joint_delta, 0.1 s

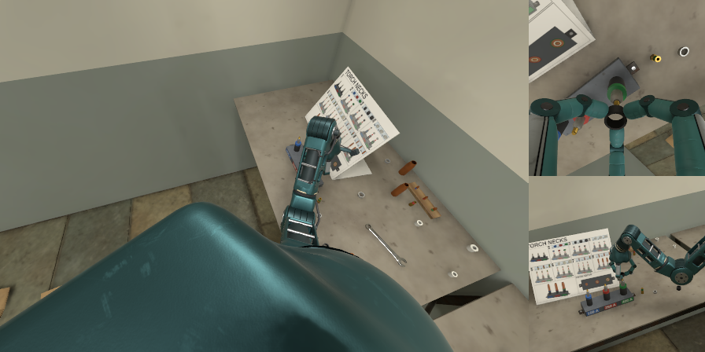R joints -34 32 106 -21 -102 -157, 492 231 128, 0 1 -100, -100 0 0, 21, tips 0 -20 136, 15 9 136, -17 10 136. Torso joints 679. Base. Camera 75 52 709, 34 40 -85, 76 -65 0

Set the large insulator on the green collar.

R499497499498505501485t500502499i497498498m503498498 B500500500
